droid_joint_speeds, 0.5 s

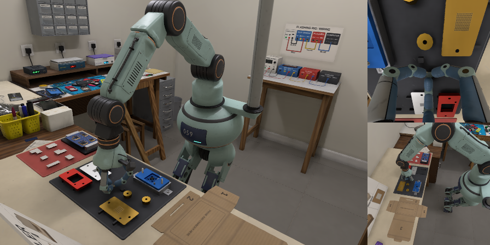R joints -4 44 85 -1 42 35, 549 41 9, 0 0 -100, 86 -50 0, 13, tips 0 -14 132, 13 7 133, -12 7 133. Torso joints 255. Base. Camera 929 559 514, -75 -52 -41, -59 80 6

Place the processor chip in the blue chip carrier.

[0.00, -0.07, 0.01, 0.00, 0.06, 0.00, 1.00, 0.000, 0.000, 0.000, 0.000, 0.000, 0.000, 0.000, 0.000, 0.000, 0.000, 0.000, 0.000, 0.000]
